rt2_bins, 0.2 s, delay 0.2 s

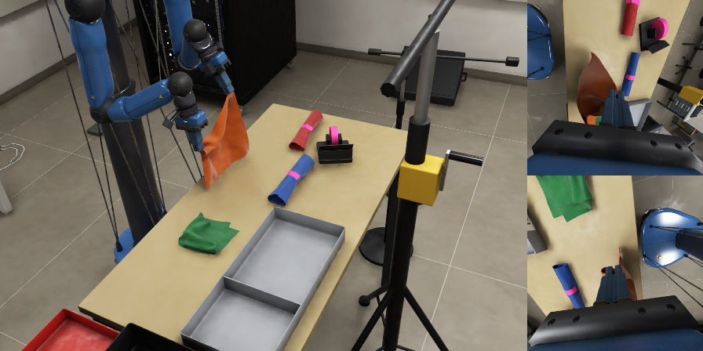R 371 -168 183, 14 0 -99, -99 1 -14, 3. L 378 38 289, 48 0 -88, 88 -1 48, 2. Base. Camera 1289 -1346 1165, -40 69 -60, 89 46 -6

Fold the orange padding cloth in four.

0 128 128 128 128 128 128 241 128 128 128 128 128 128 255 128 128 128
